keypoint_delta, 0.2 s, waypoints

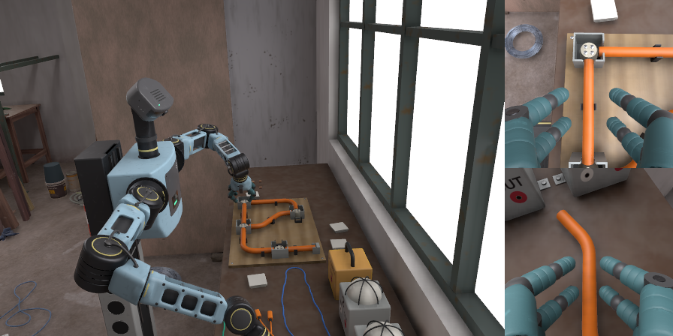R 51 777 660, 53 82 -21, -37 0 -93, 25, tips 19 -22 129, 19 19 129, -19 19 129, -19 -19 129. L -84 714 1571, 0 85 52, 100 0 0, 42, tips 19 29 131, 19 -29 131, -19 -28 131, -19 29 131. Base. Camera 832, -2 35 94, 100 6 0

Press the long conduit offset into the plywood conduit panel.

R499519500498500496502500505t500496502i500506502m500506502r500494502 L500500500504500500495500500t500500500i500500500m500500500r500500500 B500500500
